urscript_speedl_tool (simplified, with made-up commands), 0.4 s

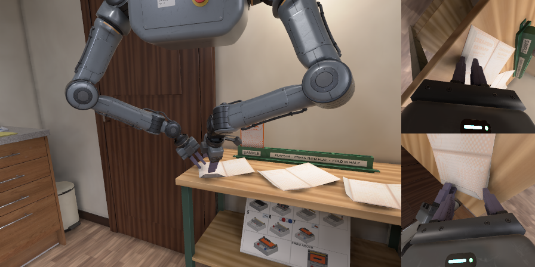R 24 302 867, -15 82 55, 23 57 -79, 66. L -11 343 969, 56 82 14, 79 -58 20, 17. Base. Camera 1164, -1 21 98, 100 3 0

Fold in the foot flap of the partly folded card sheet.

right: speedl(in_tool([-0.024, 0.046, 0.050, 0.00, 0.00, 0.00]), a=5)
right: rq_move(76)
left: speedl(in_tool([0.000, 0.000, 0.000, 0.00, 0.00, 0.00]), a=5)
left: rq_move(205)
set_base([0.000, 0.000, 0.000])
